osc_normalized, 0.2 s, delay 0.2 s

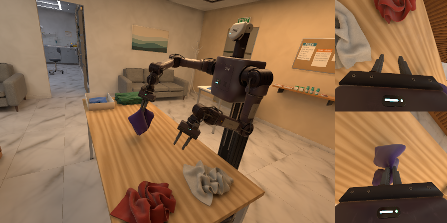R 625 -137 1021, 29 3 -96, 77 -61 21, 8. L 495 237 961, 42 0 -91, 79 -49 37, 40. Base. Camera 829 886 1423, -33 -87 -36, -94 31 11

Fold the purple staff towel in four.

[0.000, 0.000, 0.000, 0.000, 0.000, 0.000, 0.92, 0.000, 0.000, 0.000, 0.000, 0.000, 0.000, 0.28, 0.000, 0.000, 0.000]
